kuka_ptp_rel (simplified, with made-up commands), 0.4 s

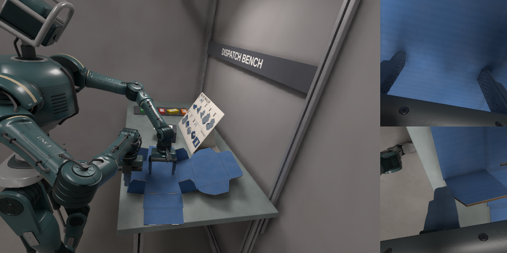R joints 69 37 -91 115 71 -87 -12, 362 -117 64, -3 -2 -100, 100 1 -3, 0. L joints 80 7 -110 66 90 -67 -30, 507 21 15, 0 0 -100, -100 1 0, 99. Torso joints 500. Base. Camera 442 -797 648, 19 89 -41, 98 -14 14

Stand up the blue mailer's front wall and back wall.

R: PTP_REL {A1 3.18, A2 -3.40, A3 3.28, A4 -11.37, A5 8.00, A6 -3.28, A7 -9.06}
L: PTP_REL {A1 -0.03, A2 -0.03, A3 0.02, A4 -0.12, A5 0.04, A6 -0.01, A7 -0.10}
L: GRIP(99.6)
